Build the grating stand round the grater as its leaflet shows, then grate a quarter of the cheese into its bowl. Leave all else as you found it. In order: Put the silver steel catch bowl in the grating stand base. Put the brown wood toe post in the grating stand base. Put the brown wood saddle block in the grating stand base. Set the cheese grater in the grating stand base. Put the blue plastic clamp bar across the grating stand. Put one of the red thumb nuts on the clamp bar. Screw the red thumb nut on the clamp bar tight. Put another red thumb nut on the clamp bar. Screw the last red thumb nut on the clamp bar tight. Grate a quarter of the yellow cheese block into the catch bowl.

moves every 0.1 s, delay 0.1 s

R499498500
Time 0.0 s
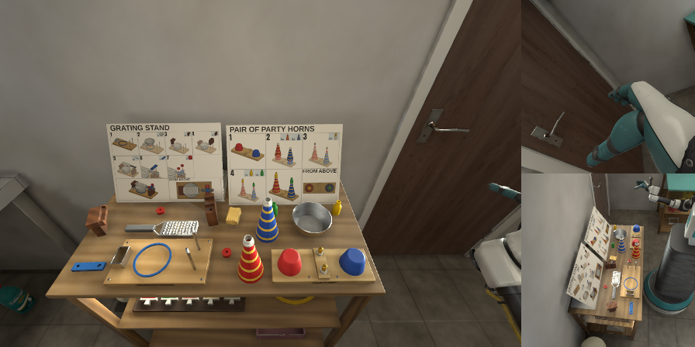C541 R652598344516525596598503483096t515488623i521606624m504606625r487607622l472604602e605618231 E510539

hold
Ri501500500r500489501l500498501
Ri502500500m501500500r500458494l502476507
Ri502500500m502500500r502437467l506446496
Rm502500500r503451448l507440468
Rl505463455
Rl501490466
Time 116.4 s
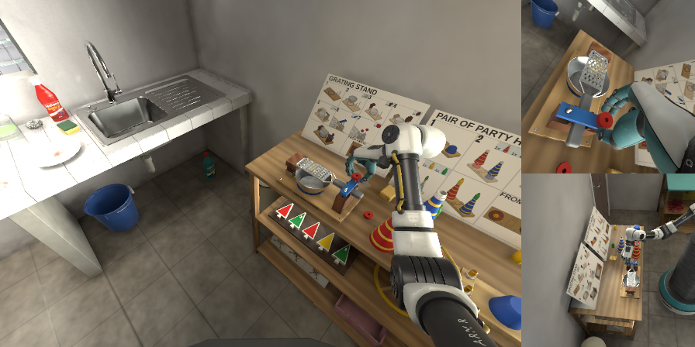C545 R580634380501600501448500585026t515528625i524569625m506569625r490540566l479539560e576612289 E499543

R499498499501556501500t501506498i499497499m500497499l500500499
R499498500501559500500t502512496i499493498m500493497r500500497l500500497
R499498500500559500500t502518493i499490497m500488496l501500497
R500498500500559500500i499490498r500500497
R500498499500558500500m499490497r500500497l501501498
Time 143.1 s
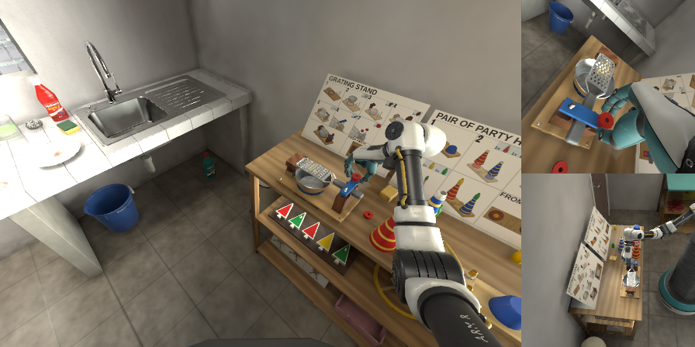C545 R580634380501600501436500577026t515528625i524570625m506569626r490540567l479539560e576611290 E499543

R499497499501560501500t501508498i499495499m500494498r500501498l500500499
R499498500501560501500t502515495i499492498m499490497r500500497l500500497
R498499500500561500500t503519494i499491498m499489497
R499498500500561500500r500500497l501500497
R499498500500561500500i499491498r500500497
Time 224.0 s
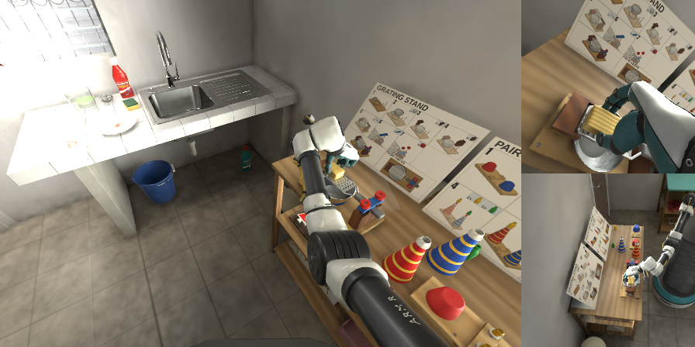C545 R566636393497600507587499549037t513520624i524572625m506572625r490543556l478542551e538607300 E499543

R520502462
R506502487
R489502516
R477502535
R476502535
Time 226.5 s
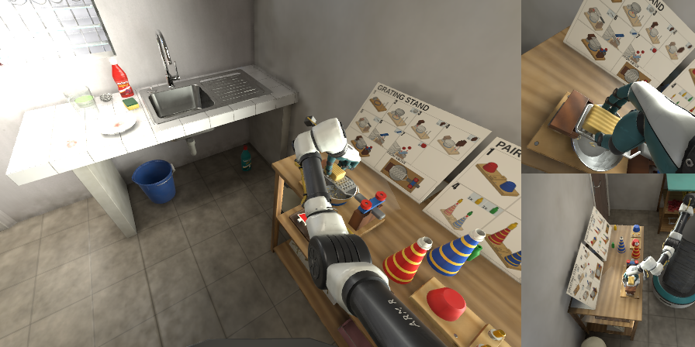C545 R568637390497600507587499549037t515519624i524572625m506572625r490543556l478542551e539610297 E499543

R506501487
R489502517
R477503535
R476503535
R492502509
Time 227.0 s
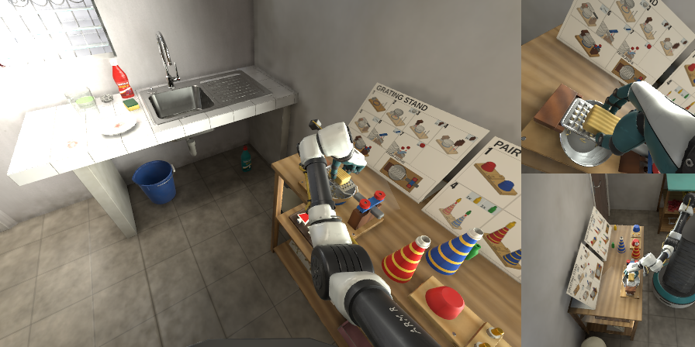C545 R568637390497600507587499549037t514519624i524572625m506572625r490543556l478542551e539611298 E499543

R509501481
R520501462
R520501462
R506501487
R489502517
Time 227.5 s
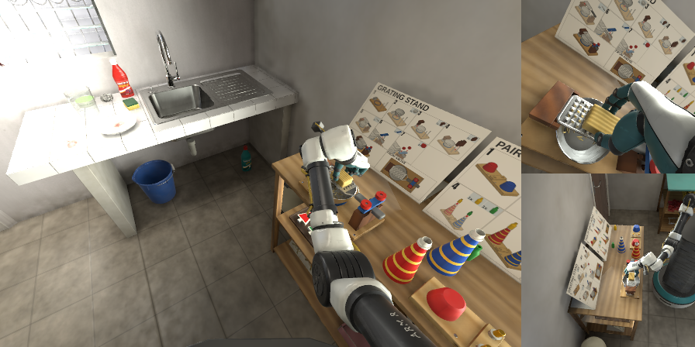C545 R572636383497600507587499549038t516519624i524572625m506572625r490543556l478542551e541616293 E499543

R477503535
R477503535
R492502509
R508502482
R520503463
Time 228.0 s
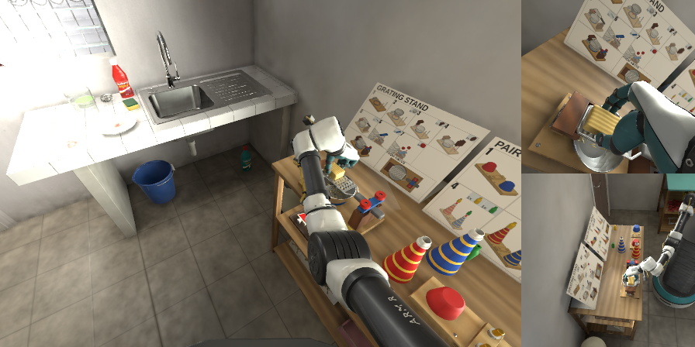C545 R566636393497600506587499549037t514519624i524572625m506572625r490543556l478542551e539608300 E499543

R520503462
R506503486
R489503515
R477503535
R476503536
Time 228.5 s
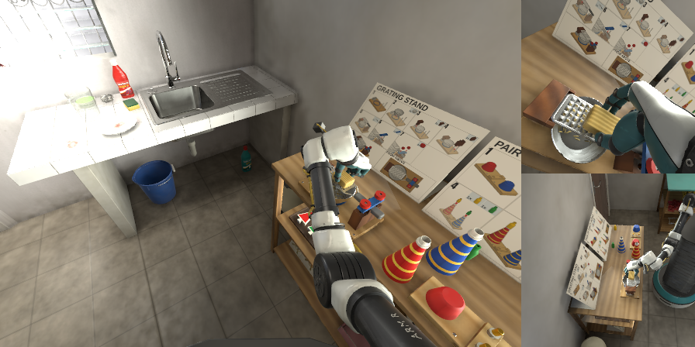C545 R571636386497600507587499549037t514519624i523572625m506572625r490543556l478542551e540614295 E499543

R492502510
R509501481
R520501462
R520501462
R506502487
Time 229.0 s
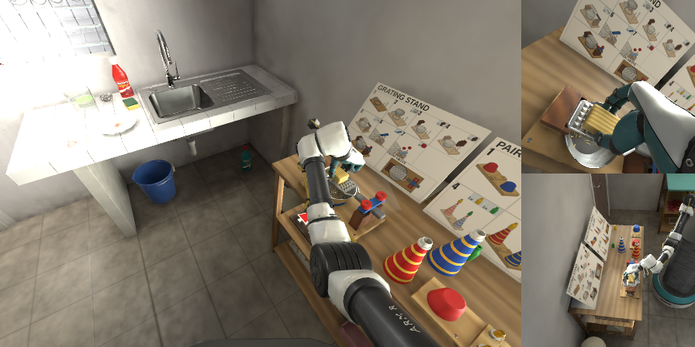C545 R570637387497600507587499549037t516519624i524572625m506572625r490543556l478542551e541614295 E499543

R490503513
R485503520
R490503511
hold
hold
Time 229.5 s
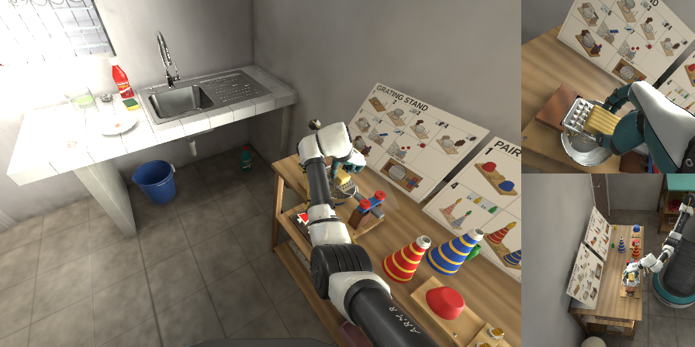C545 R569637388497600507587499549037t513519624i524572625m506572625r490543556l478542551e540613296 E499543

hold
hold
hold
hold
hold
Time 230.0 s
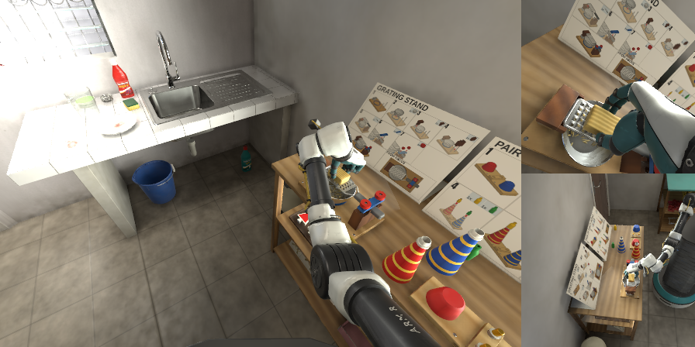C545 R569637388497600507587499549037t513519624i524572625m506572625r490543556l478542551e540612297 E499543

R490503514
R484503524
R491503510
R508503482
R520503463
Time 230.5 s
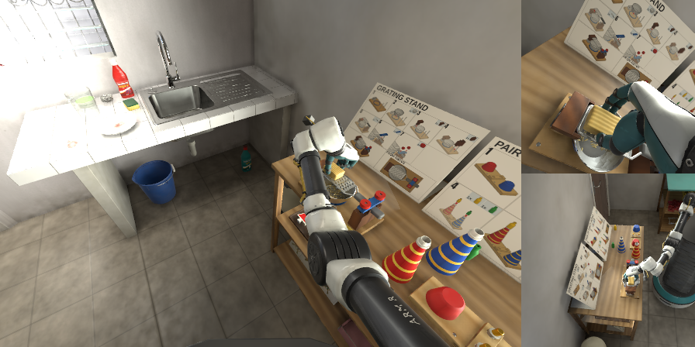C545 R566637394497600507587499549037t513519624i524571625m506572625r490543556l478542551e538608300 E499543

R520503461
R506503486
R489503515
R478503535
R477503535
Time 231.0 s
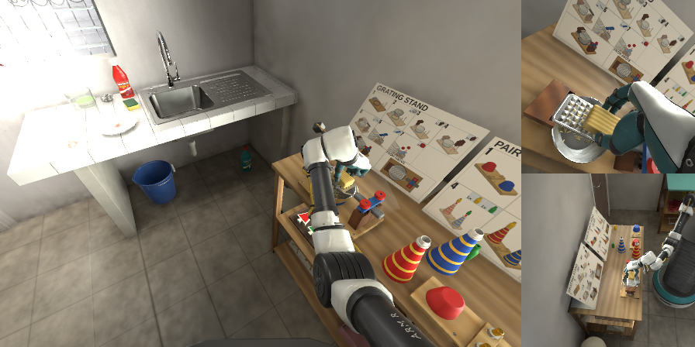C545 R571637386497600507587499549037t514519624i523572625m506572625r490543556l478542551e540614295 E499543

R492503510
R508502482
R519503462
R520503461
R506503486
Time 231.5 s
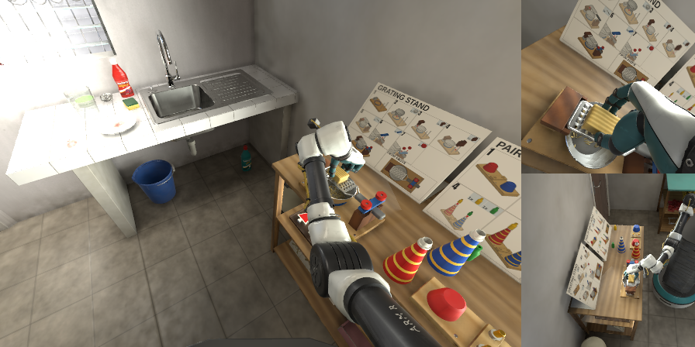C545 R570637387497600507587499549037t516519624i524572625m506572625r490543556l478542551e541614295 E499543

R489503516
R477503535
R476503535
R491503510
R508503482
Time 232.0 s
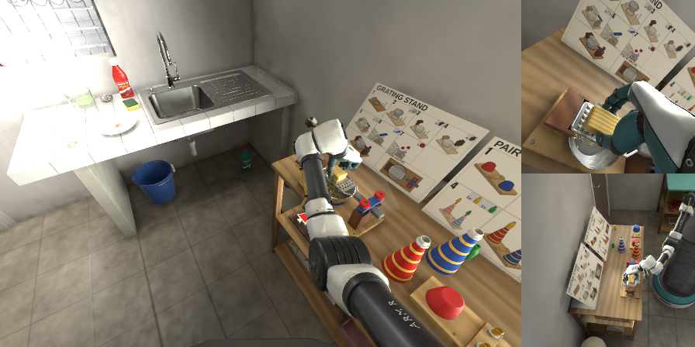C545 R566637393497600506587499549037t513519624i523571625m506572625r490543556l478542551e538608300 E499543

R520503463
R521503462
R506503486
R489503515
R477503535
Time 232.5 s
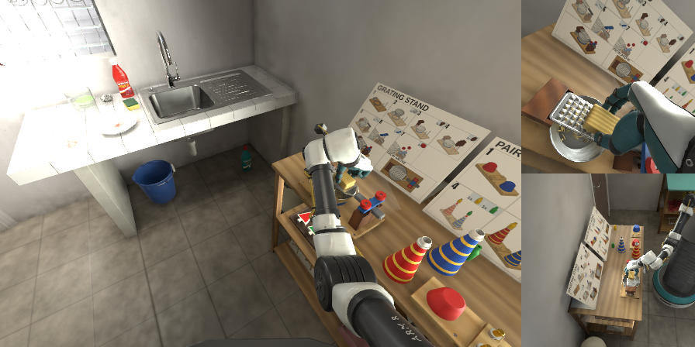C545 R572637383497600507587499549037t516519624i524571625m506571625r490543556l478542551e542617293 E499543

R476503535
R492502509
R508503481
R520503462
R521503461
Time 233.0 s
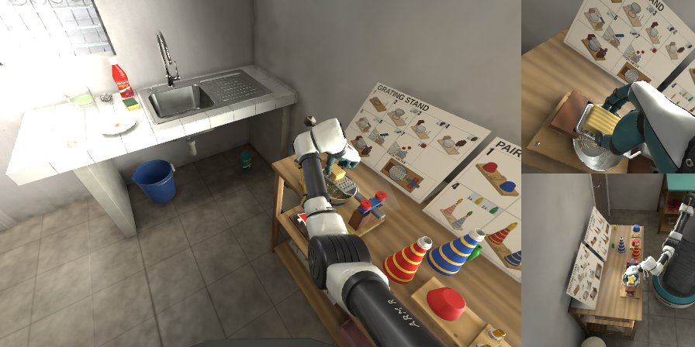C545 R568637391497600507587499549037t516519624i524572625m506572625r490543556l478542551e539610297 E499543

R506503487
R489503516
R477503535
R477503535
R492503510
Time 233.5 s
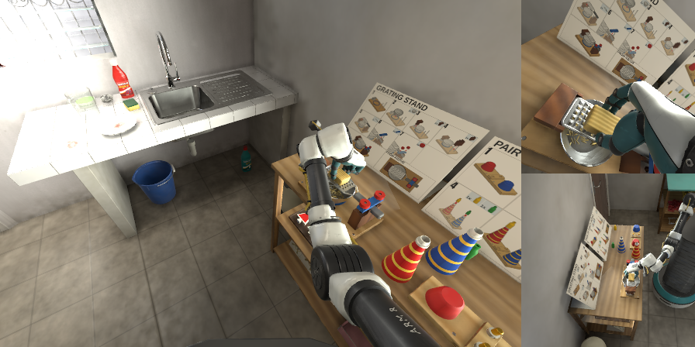C545 R568637390497600507587499549037t513519624i523571625m506572625r490543556l478542551e539611298 E499543

R508503481
R520503462
R520503461
R506503486
R488503516
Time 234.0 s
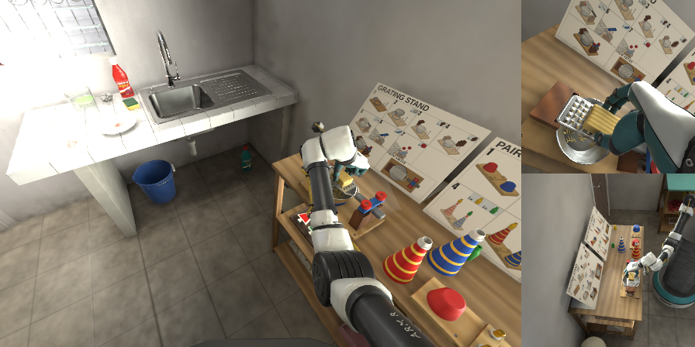C545 R572637383497600507587499549037t516519624i524572625m506571625r490543556l478542551e542616293 E499543

R477503535
R476503536
R491503510
R508503482
R520503462
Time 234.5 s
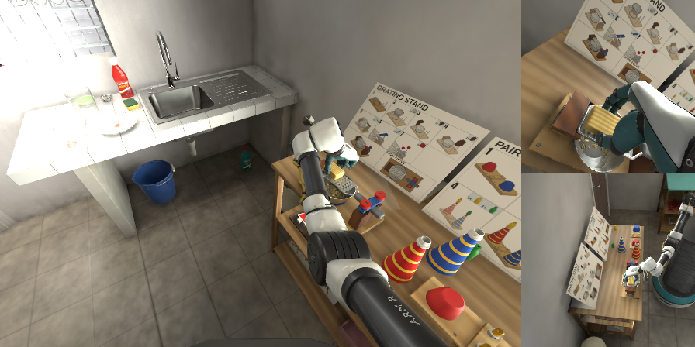C545 R566637394497600507587499549037t514519624i524572625m506572625r490543556l478542551e539608300 E499543

R521503461
R506503487
R488502517
R476502536
R476503535
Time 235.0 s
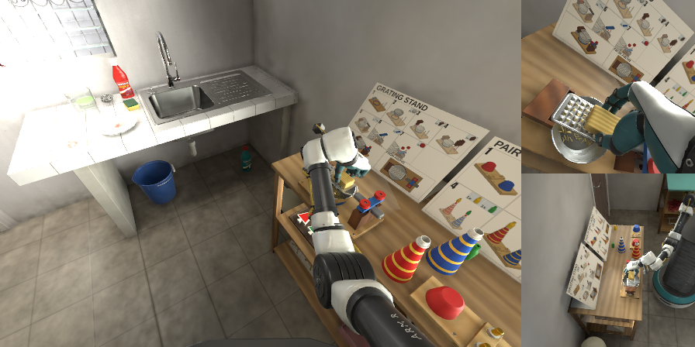C544 R571637386497600507587499549037t513519624i523571625m506572625r490543556l478542551e540615295 E499543

R492503510
R509503482
R520503462
R520503461
R506503486
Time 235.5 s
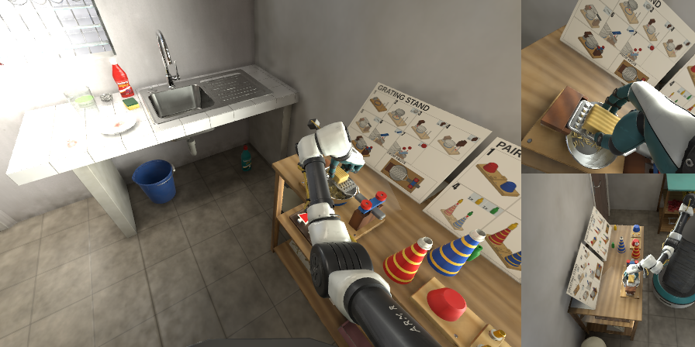C545 R570637387497600507587499549037t516519624i524572625m506571625r490543556l478542551e541614295 E499543

R491503513
R486503520
R490503511
hold
hold
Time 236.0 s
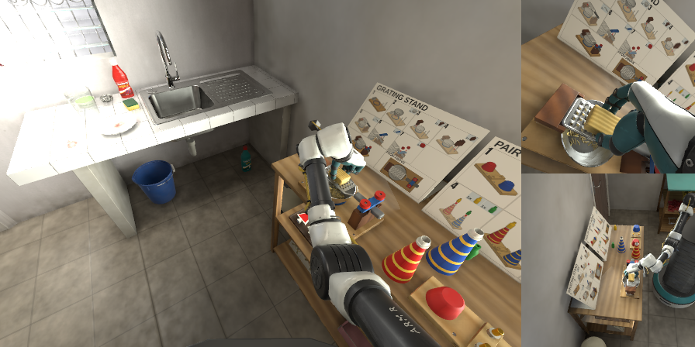C545 R569637388497600507587499549037t513519624i524571625m506572625r490543556l478542551e540613296 E499543

hold
hold
hold
R490503514
R484504524
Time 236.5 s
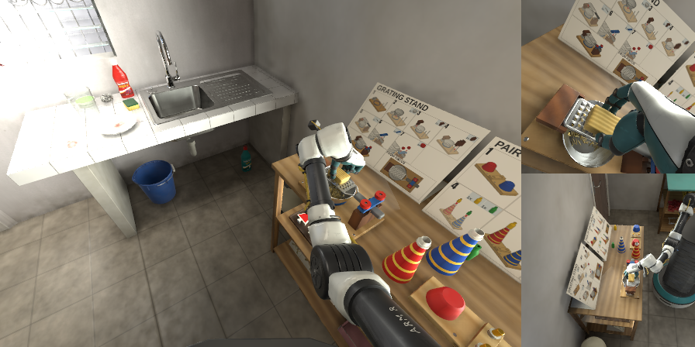C545 R569637388497600507587499549037t514519624i524571625m506572625r490543556l478542551e540613296 E499543

R492504509
R508503481
R519504463
R520503461
R506503486t504540486i497479494m500482493
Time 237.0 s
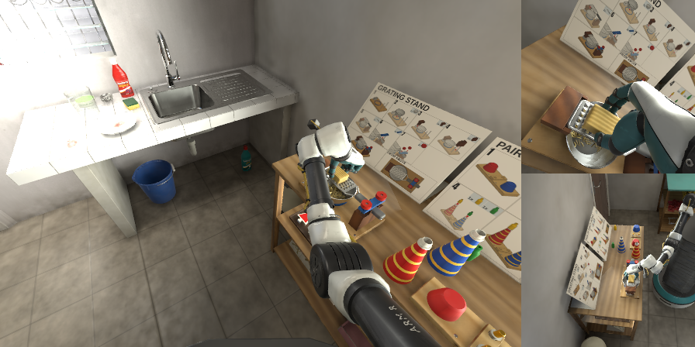C545 R570637387497600507587499549037t516519624i524571625m506571625r490543556l478542551e541614295 E499543

R489504515
R478504535
R477503535
R491503510
R507503481
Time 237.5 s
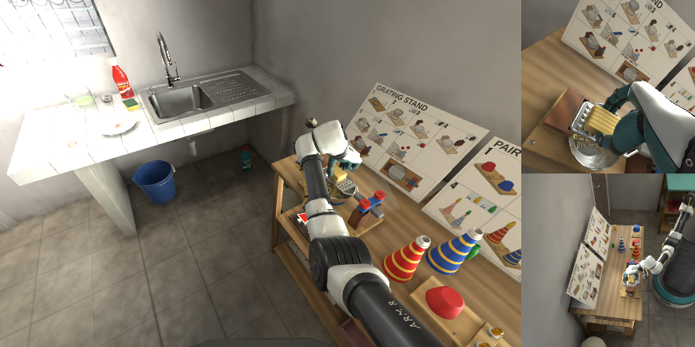C545 R567638393497600507587499549037t514519624i523571625m506572625r490543556l478542551e539608300 E499543

R520503462
R521503461
R507503486
R489504516
R476505536
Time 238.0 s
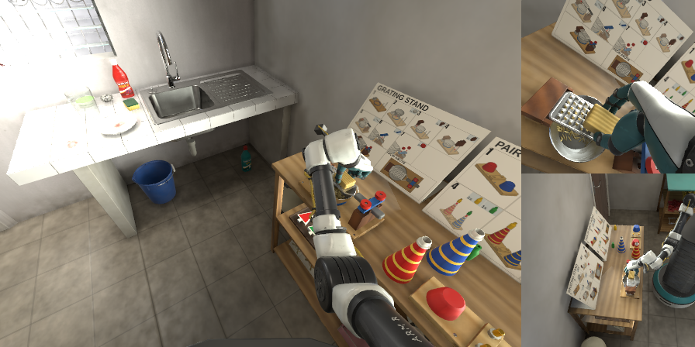C545 R572637383497600508587499549037t517519624i523571625m507571625r490543556l478542551e542617293 E499543

R476503536
R491503510
R509503481
R520503462
R521503461t501540486
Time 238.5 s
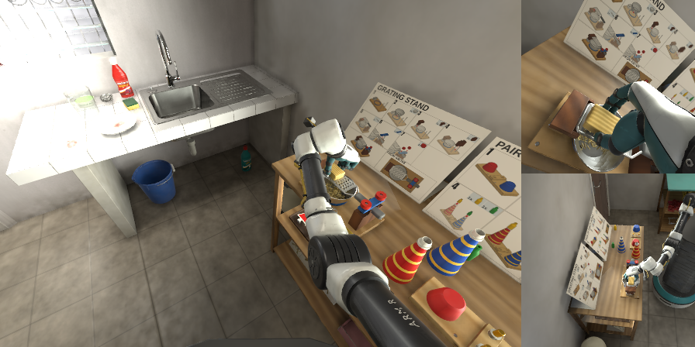C545 R567638391497600507587499549037t517519624i523571625m507571625r490543556l478542551e539610297 E499543

R506504486
R489504516
R477505535
R476503535
R492503509
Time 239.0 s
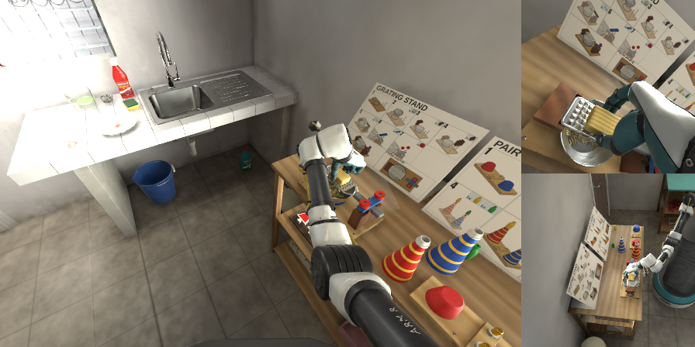C545 R568638390497600507587499549037t512519624i522571625m507572625r490543556l478542551e539611298 E499543

R509502481
R521502462
R521502461
R506502486
R489503515
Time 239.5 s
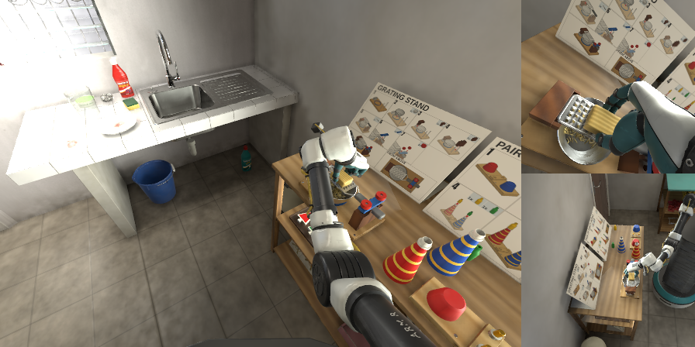C545 R572638384497600507587499549037t514519624i523571625m507572625r490543556l478542551e542616293 E499543

R477503535t506540485i498480494
R478502534
R492502510
R508502482
R520502463
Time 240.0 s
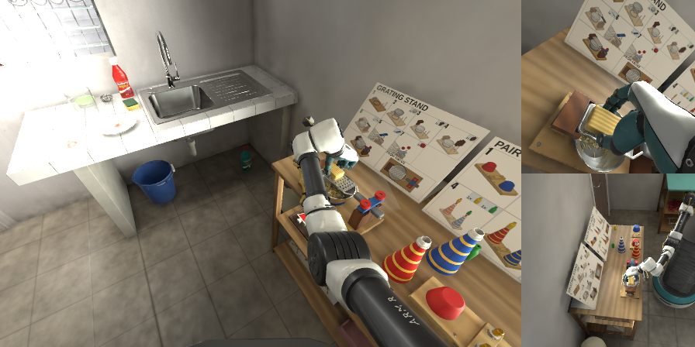C545 R566638393497600507587499549037t513519624i522571625m507572625r490543556l478542551e539608300 E499543

R521502461
R507502486
R489503515
R477502535
R477502534
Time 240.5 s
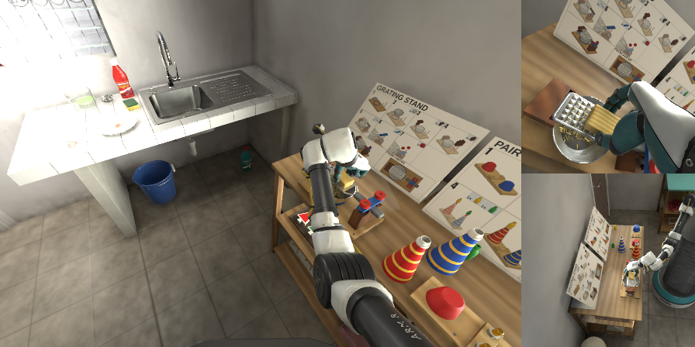C545 R570638386497600507587499549037t514519624i522571625m507572625r490543556l478542551e540615295 E499543

R492502510
R509501481
R521502462
R521502461
R506502487
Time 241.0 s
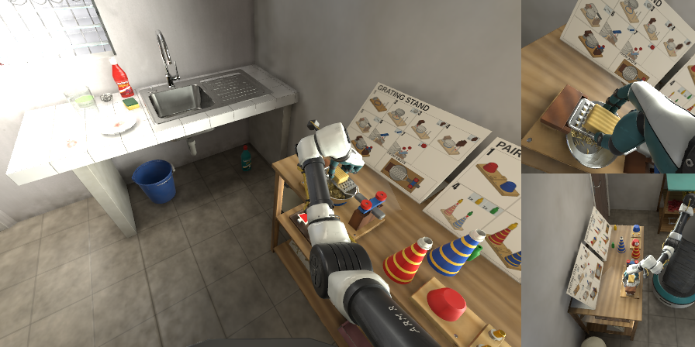C545 R570638387497600507587499549037t516519624i522572625m507571625r490543556l478542551e541614295 E499543

R489502516
R477502535
R477502534
R492501509
R510500480
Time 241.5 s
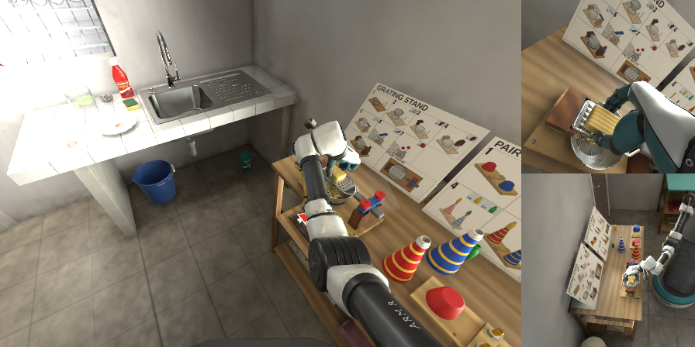C545 R566638393497600506587499549037t514519624i522572625m507572625r490543556l478542551e538608300 E499543

R521500462
R521500462
R506501487t503540486i499480494
R490502514
R486502520
